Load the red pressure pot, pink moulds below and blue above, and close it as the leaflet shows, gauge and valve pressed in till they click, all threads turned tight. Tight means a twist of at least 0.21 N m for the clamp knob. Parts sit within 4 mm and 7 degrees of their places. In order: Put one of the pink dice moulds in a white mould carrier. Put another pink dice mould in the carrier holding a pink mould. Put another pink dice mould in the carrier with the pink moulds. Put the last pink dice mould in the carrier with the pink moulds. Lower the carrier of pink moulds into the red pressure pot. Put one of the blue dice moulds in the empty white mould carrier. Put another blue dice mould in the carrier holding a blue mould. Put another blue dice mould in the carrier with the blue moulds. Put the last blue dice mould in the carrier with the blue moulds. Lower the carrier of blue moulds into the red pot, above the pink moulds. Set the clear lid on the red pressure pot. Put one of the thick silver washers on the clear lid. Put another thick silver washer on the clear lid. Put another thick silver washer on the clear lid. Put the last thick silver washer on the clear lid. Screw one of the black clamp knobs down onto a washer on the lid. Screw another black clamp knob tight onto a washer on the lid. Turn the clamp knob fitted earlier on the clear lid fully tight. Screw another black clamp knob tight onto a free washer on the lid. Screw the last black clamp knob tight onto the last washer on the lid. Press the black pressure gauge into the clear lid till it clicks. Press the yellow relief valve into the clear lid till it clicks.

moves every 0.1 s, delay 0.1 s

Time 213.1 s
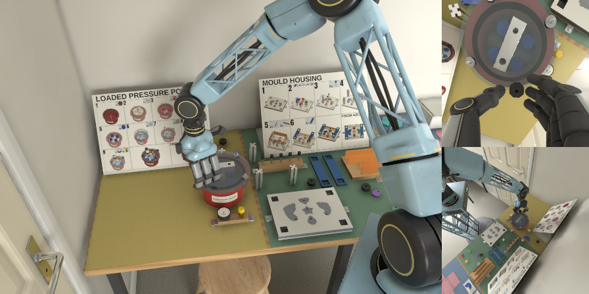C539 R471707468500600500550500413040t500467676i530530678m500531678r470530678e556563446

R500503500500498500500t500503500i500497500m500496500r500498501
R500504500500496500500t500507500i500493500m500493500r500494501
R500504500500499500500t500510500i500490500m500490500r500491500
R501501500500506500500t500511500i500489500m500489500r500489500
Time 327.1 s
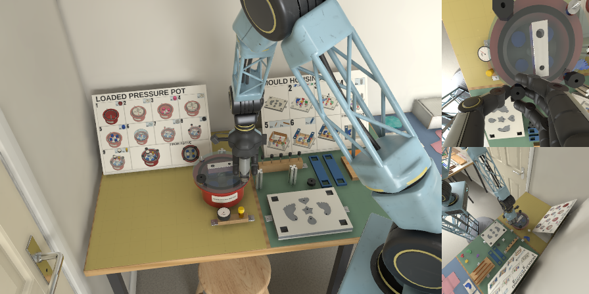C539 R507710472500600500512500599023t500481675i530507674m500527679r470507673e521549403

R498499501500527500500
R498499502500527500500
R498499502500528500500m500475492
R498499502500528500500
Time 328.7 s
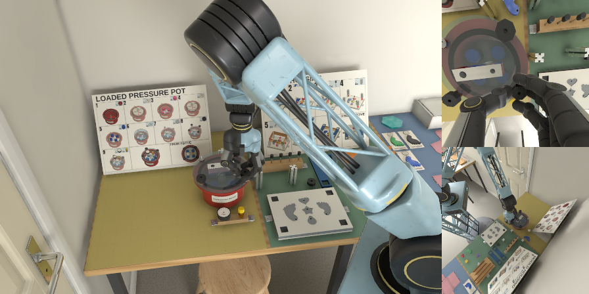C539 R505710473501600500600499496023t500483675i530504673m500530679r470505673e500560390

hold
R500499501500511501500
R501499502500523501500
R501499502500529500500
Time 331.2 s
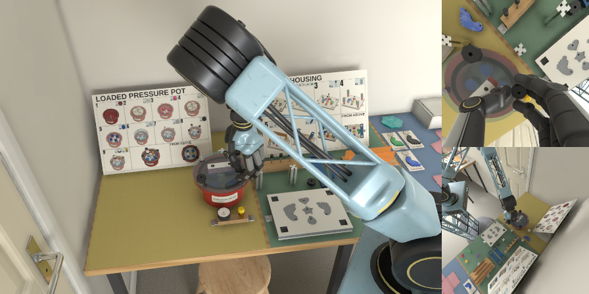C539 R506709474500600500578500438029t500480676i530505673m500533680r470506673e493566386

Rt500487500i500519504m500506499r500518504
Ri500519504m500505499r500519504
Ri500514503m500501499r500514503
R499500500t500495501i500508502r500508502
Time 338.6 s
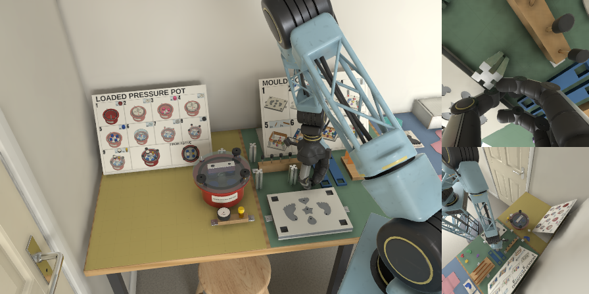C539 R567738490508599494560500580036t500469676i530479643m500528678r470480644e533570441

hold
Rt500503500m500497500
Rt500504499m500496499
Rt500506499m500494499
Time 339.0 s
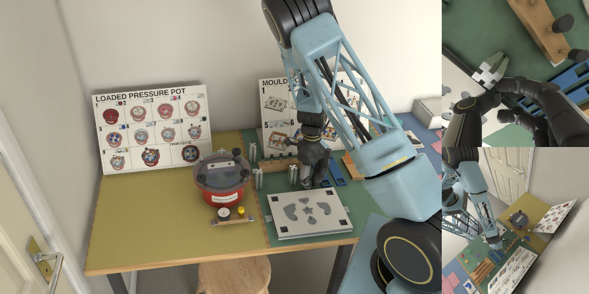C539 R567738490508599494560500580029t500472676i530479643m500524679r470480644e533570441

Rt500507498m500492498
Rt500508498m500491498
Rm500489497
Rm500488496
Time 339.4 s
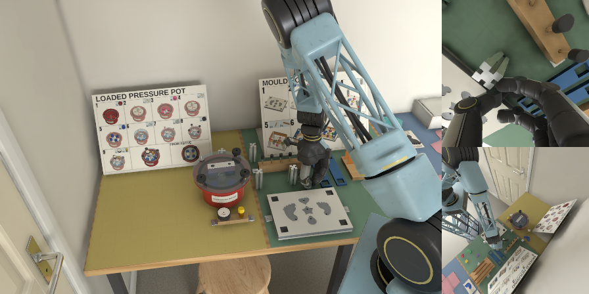C539 R567738490508599494560500580027t500474676i530479643m500524679r470480644e533570441

hold
hold
R500485500
R500468500
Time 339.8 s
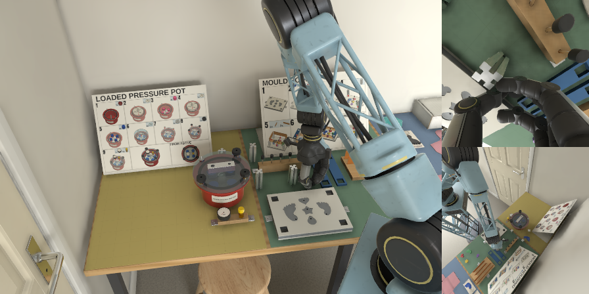C539 R567737490508599494560500580027t500474676i530479643m500524679r470480644e533570441

R497449500500496500500e496470468
R491442500500490500500
R479448501500476500500
R469460500499462499500
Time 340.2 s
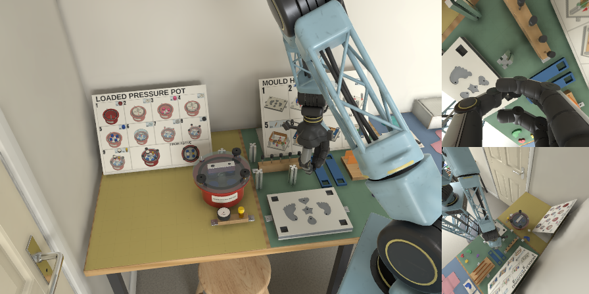C539 R563714491509600496546500589027t500474676i530479643m500524679r470480644e533555425

R463474501499455499500
R462484502500454500500
R463490502500454500500
R463492502499454500500
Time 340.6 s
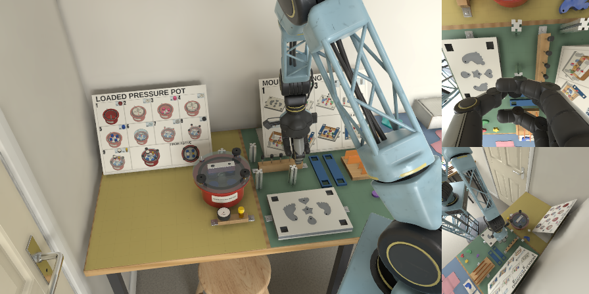C539 R549706491510599502489500599027t500474676i530479643m500524679r470480644e534549418

R462492502499454500500
R463492501500455501500
R464492501500455501500
R463492501500454501500
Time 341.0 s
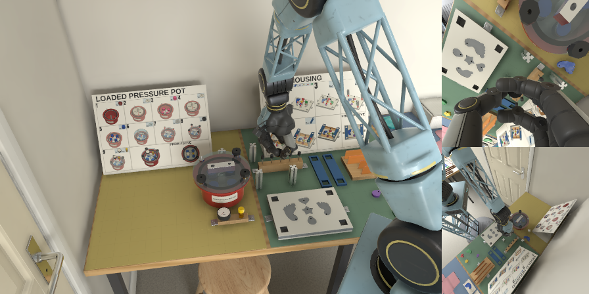C539 R532703492507599508424500565027t500474676i530479643m500524679r470480644e539544415

R463492502500454500500
R463492502500454500500e511497503
R463492501499455501500e511499506
R463492502499455501500e514500509
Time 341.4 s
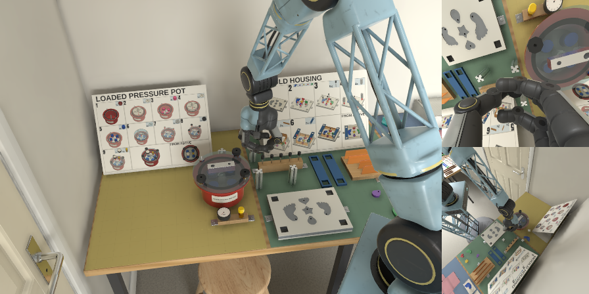C539 R515699493501599510400501504027t500474676i530479643m500524679r470480644e544543416

R464492502500454501500e515502512
R464492502500454501500e514503514
R463492502499454501500
R463492503499454501500
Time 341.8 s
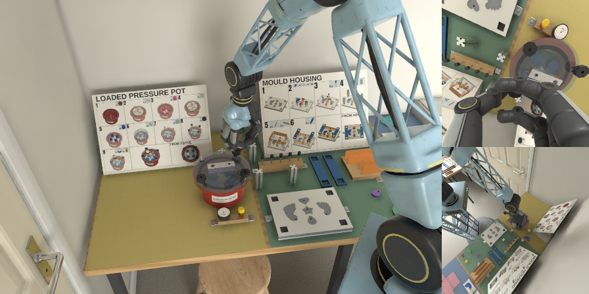C539 R500696494494599508419500441027t500474676i530479643m500524679r470480644e549544421

R463493503500454501500
R463492502500454501500
R463493502500454501500
R464493503500455501500
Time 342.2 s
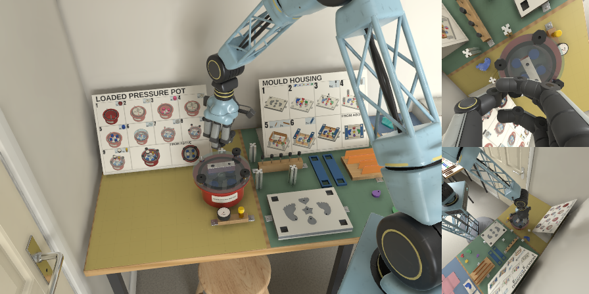C539 R486693495491599504466500406027t500474676i530479643m500524679r470480644e552548427

R465498503500456500500
R467504502500460500500
R477515501499473501500
R489521501499486501500
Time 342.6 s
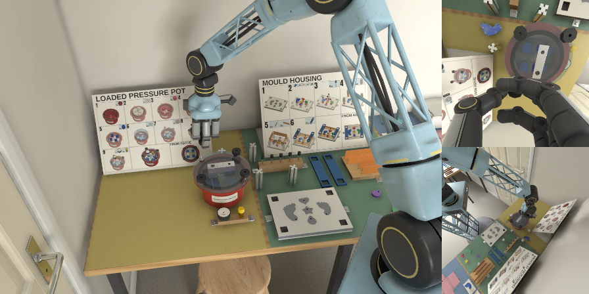C539 R471694496490599497528500404027t500474676i530479643m500524679r470480644e552558440

R497516500
hold
R500500499
R501500500501500500500
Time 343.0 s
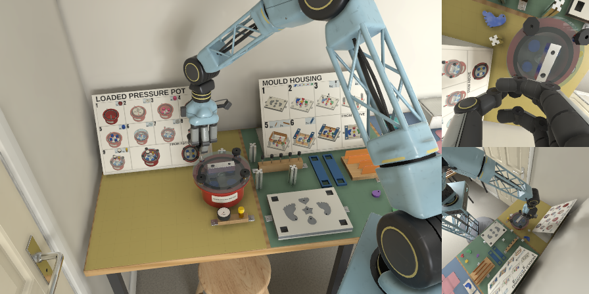C539 R470698496490599496532500405027t500474676i530479643m500524679r470480644e551561442

hold
hold
R500503499
R499508499
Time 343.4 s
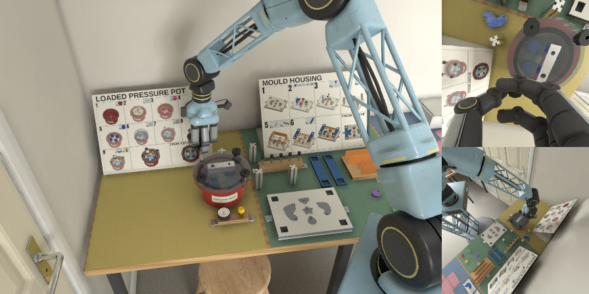C539 R471699496490599497532500405027t500474676i530479643m500524679r470480644e551561442

R499512499
R500513500
R501511500
R500509500
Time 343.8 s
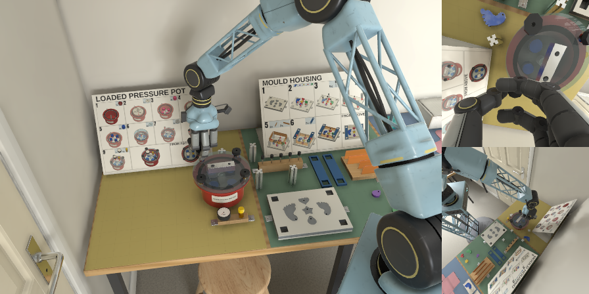C539 R470704496490599497532500405027t500474676i530479643m500524679r470480644e550563444

R500509500e495504501
R500510500
R500508499
hold
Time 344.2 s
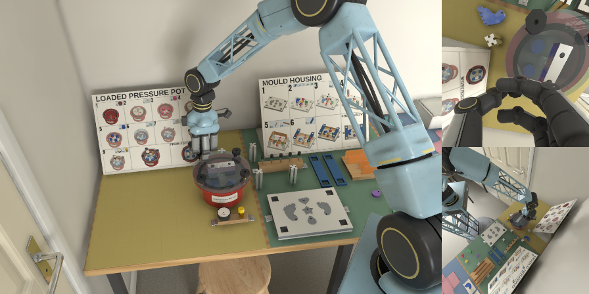C539 R470707496490599497532500405027t500474676i530479643m500524678r470480644e548565444

Rt500499500m500498499
Rm500497499
R500502500500503500500m500495499
R500501500500519499500m500494499
R499500499500537498500t500502499m500492499
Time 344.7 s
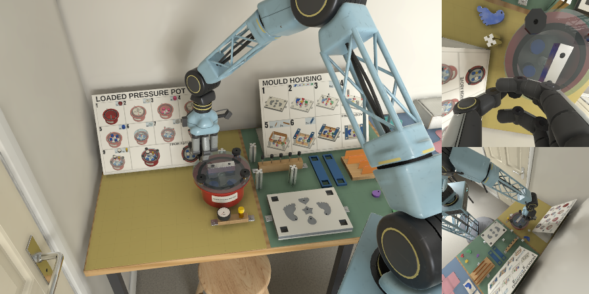C539 R470708496490599497531500405029t500472676i530479643m500524678r470480644e548565444

R499499499501546497500t500504499m500491499
R499499500501548497500
R499499501500548498500
R499499501499549498500
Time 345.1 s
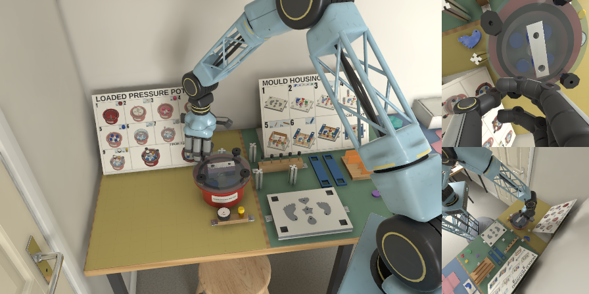C539 R470708496493600502472500404026t500473676i530479643m500522679r470480644e539562436

R500499501499550498500t500501500m500501499
R500499500499551497500m500501498e471502480
R499499500498551498500t500502500m500501498
R499500500498552499500m500499498
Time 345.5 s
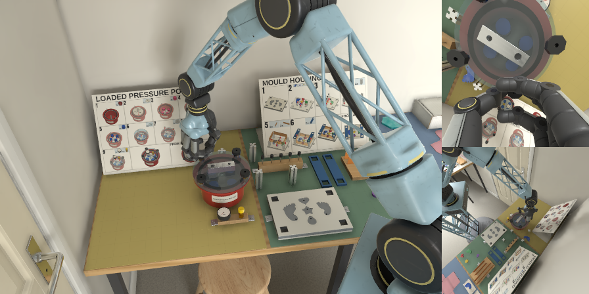C539 R470708496498600503415500447028t500473676i530479643m500524678r470480644e528561429

R500500500498552499500t500504499m500497498
R500500500498552499500t500504499m500495499
R499500500499552500500e478505485
R500500500500552500500
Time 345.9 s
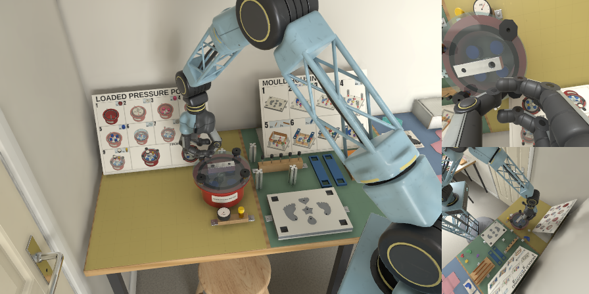C539 R470708496500600500404500529027t500473676i530479643m500524677r470480644e517564422

R500500499501552500500
R500500499501552500500t500500499m500498501
R500500499500551500500t500501499m500497502
R499500499500550500500m500494502
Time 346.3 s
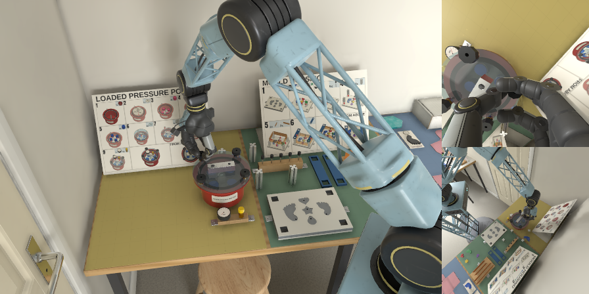C539 R470707496500600500450500587028t500473676i530479643m500524678r470480644e509565415

R500501500500549499500t500503499m500492501
R501501500500549499500t500503499m500491498
R501500500500550500500t500503499m500492496e480511484
R501500499500550500500m500497497
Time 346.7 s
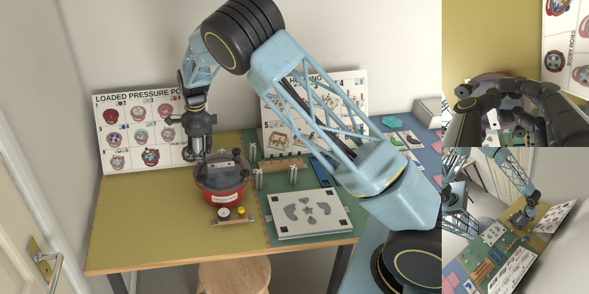C539 R470708496500600500520500598026t500474675i530479643m500523681r470480644e501569409

R500500499500550500500t500504500m500500497
R500500499500549499500m500501497
R500500500501548499500t500502501m500499497
R500500500501547499500t500501501m500496497
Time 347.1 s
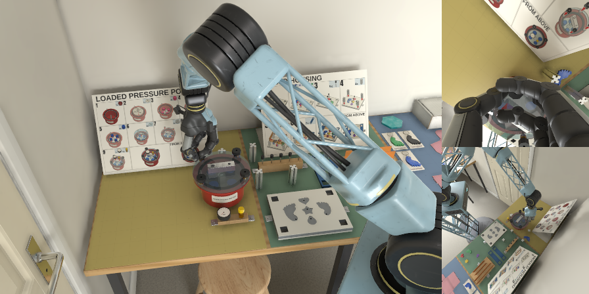C539 R470708496500600500574501567027t500475675i530479643m500525678r470480644e496573405

R501500500500547500500
R501500500500548500500
R500500500500548500500e484516487
R500500500501547499500e480521484
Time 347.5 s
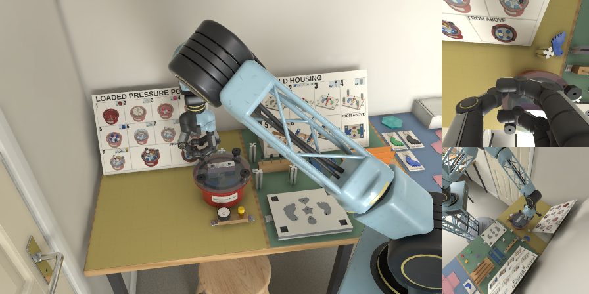C539 R470708496500600500600500504027t500474677i530479643m500525677r470480644e489578400

R500500499500547499500e480522484
R500500499500546500500
R500500500500536500500
R500500500500518500500t500498498m500494502
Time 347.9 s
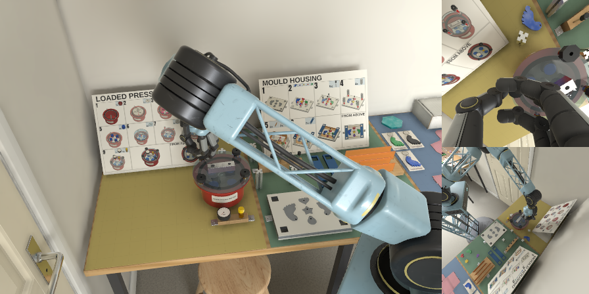C539 R470708496500600500576500435027t500474677i530479643m500525676r470480644e481587394

Rt500498497m500493501
Rt500497496m500493501
Rt500499497m500492501
Rt500500499m500496500
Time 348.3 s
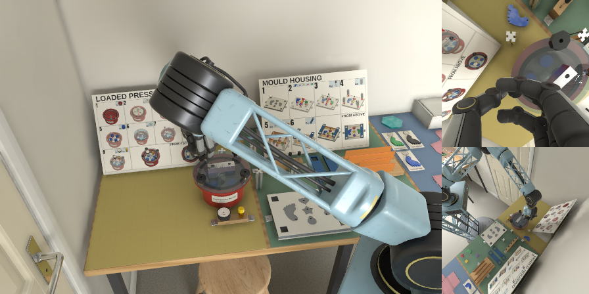C539 R470707496500600500569500428028t500472674i530479643m500524679r470480644e481587393

Rt500501502m500501499
R498500501500498500500t500500502i500501500
R497499502500497500500m500501499r500501501
R498495502500487500500t500499501i500502501m500501500r500502501
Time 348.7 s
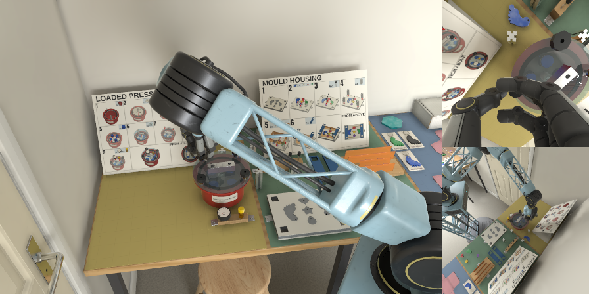C539 R470707496500600500571500429031t500472675i530480643m500526679r470480644e481587393

R499489500500470500500t500498501i500504504r500504504e508487502
R499486500500457501500t500495501i500523520m500503499r500522517e513481503
R499491499500453501500t500495500i500528523m500504498r500530525
R500497499500454500500i500530522m500503499r500534525
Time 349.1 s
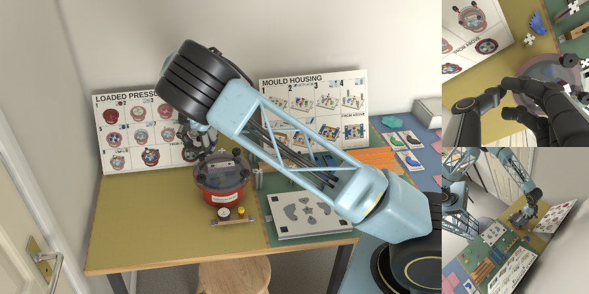C539 R469703496500600500595500468036t500469676i530492655m500529679r470492654e484582395

R501499499500454500500t500499500i500528516r500525514
R500499499500453500500i500522511r500520509
R501500499500452500500i500515506r500513505
R501501499500452500500i500508503e514488511
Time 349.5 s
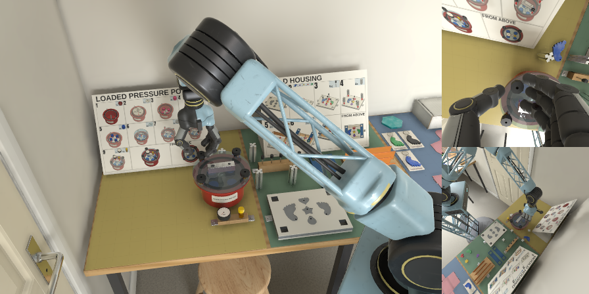C539 R469703496500600500594500534040t500467676i530525676m500531678r470524675e491575399

R501500499499452500500r500504501
R501500499499452500500r500502501
R501499499500452500500
R502499499500453500500
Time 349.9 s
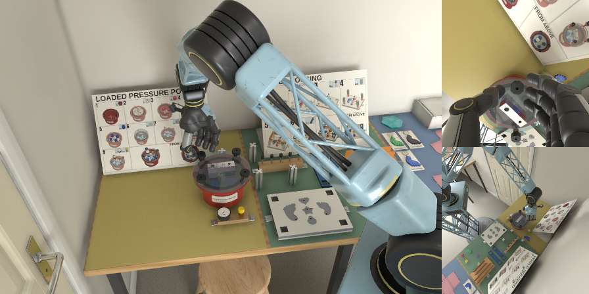C539 R470703496500600500549500587040t500467676i530530678m500531678r470530678e497570404

R502500499499453500500e516490512
R502500500499452500500
R501500500499450501500
R501499501500450501500
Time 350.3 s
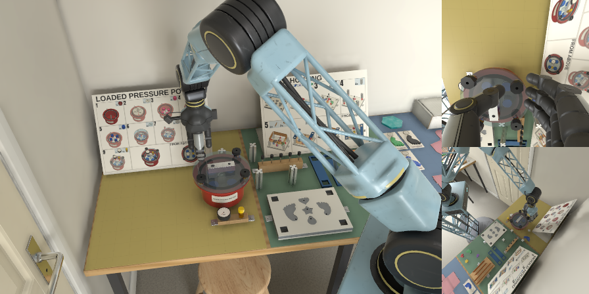C539 R470703495501600500482500598040t500467676i530530678m500531678r470530678e504566409

R502500501500450500500
R501500501500450500500
R501500501499450500500e516495514
R502500501499450500500
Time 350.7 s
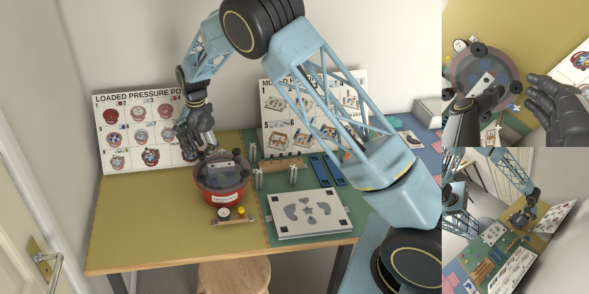C539 R471703496500600500415500553040t500467676i530530678m500531678r470530678e514562416

R501501501499450500500
R500504501500450500500
R500510502500451501500
R500513501500458501500
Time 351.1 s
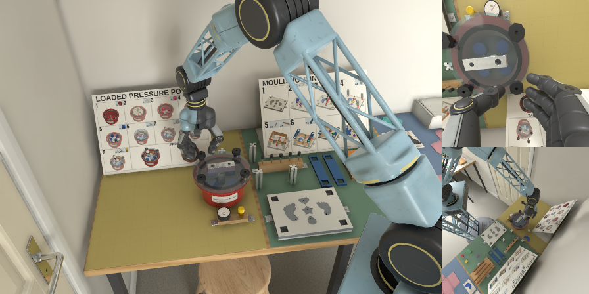C539 R471704496500600500400500492040t500467676i530530678m500531678r470530678e520561421

R500508501499477500500
R500502500500493500500
hold
hold
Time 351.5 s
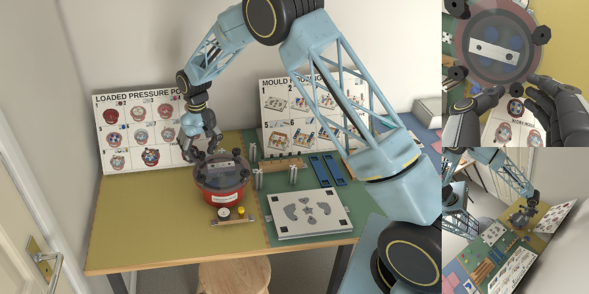C539 R471707496500600500407500463040t500467676i530530678m500531678r470530678e523562426

R500502500500506500500t500503500i500498500m500497500r500497500
R500505499500511500500t500506500i500494500m500494500r500493500
R500504499500510500500t500509500i500491500m500491500r500490500
R501501500500510500500t500511500i500489500m500489500r500489500
